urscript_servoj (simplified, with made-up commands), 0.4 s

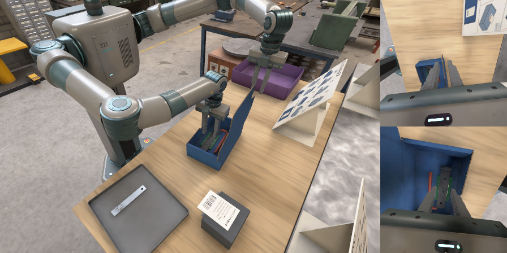R joints 86 12 -92 89 86 -87 -15, 610 22 74, 0 0 -100, -100 -3 0, 43. L joints 113 25 -114 71 114 -85 -48, 722 202 243, -2 0 -100, 100 3 -2, 26. Torso joints 718. Base. Camera 866 -519 694, -40 59 -70, 83 55 -1
right: servoj([1.5017, 0.2166, -1.5983, 1.5518, 1.4986, -1.5230, -0.2641])
right: rq_move(170)
left: servoj([1.9675, 0.4429, -1.9869, 1.2443, 1.9944, -1.4823, -0.8373])
left: rq_move(204)
set_torso([0.718])
set_base([0.000, 0.000, 0.0000])

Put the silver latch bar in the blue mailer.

right: servoj([1.5779, 0.4446, -1.5613, 1.8169, 1.5781, -1.5812, -0.1891])
right: rq_move(188)
left: servoj([1.9680, 0.4420, -1.9868, 1.2429, 1.9945, -1.4832, -0.8376])
set_base([0.000, 0.000, -0.0001])
